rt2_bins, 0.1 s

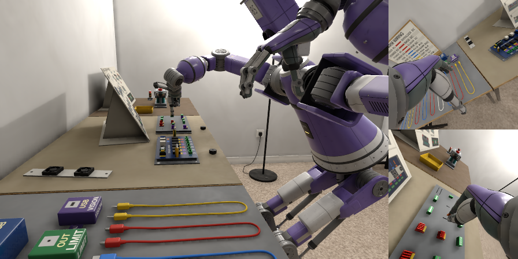R 529 -409 61, 0 -12 -99, -11 -99 12, 0, tips 15 35 125, 17 51 125, 7 44 67, -10 41 58. L 348 367 259, 0 0 -100, -100 0 0, 96, tips 15 12 123, 21 -106 124, 4 -106 125, -13 -107 122. Base. Camera 567 865 317, -11 -96 -26, -99 11 1

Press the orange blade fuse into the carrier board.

0 130 142 137 128 128 128 255 128 128 128 128 128 128 128 128 128 128 128 128 128 128 128 128 128 128 0 128 128 128 128 128 128 128 128 128 128 128 128 128 128 128
